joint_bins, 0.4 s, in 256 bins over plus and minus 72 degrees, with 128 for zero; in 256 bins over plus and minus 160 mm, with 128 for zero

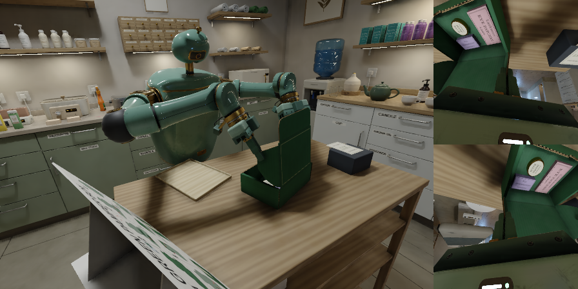R joints 103 41 -79 107 95 -91 68, 611 -136 176, 52 20 -83, -42 91 -5, 2. L joints 99 37 -74 104 95 -95 66, 618 116 177, 51 -21 -83, 47 88 6, 2. Torso joints 209. Camera 922 -598 444, -68 63 -38, 70 72 -5

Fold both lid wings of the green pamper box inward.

132 114 108 148 102 99 225 0 131 117 109 149 100 102 221 0 128
